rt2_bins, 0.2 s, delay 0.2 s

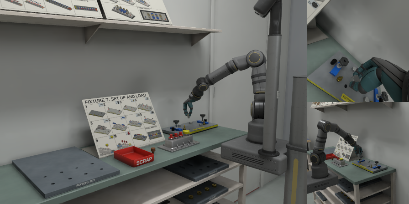R 493 72 124, 0 0 -100, 99 -13 0, 15, tips 13 24 104, 17 51 106, 3 52 105. Base. Camera -618 1314 463, 75 -65 -16, -66 -75 -1

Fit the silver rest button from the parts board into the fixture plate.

0 132 120 112 128 128 128 255 128 128 128 128 128 128 128 128 128 128 128 128
